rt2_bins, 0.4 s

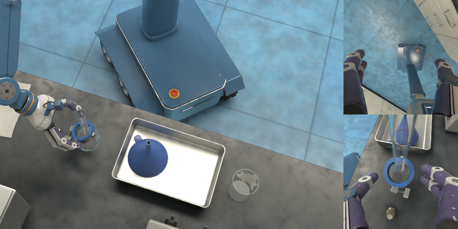R 492 -578 99, 42 56 -71, 84 -54 8, 80, tips 0 -52 145, 12 45 147, -12 45 146. L 547 225 391, 0 0 -100, 0 -100 0, 126, tips 0 75 145, 12 -74 147, -12 -74 147. Camera 1007 -639 1295, -34 24 -91, 46 89 6

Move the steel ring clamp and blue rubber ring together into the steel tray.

0 132 136 114 128 128 127 142 128 137 128 128 122 128 128 123 128 128 128 128 128 128 128 0 128 128 128 128 128 128 128 128 128
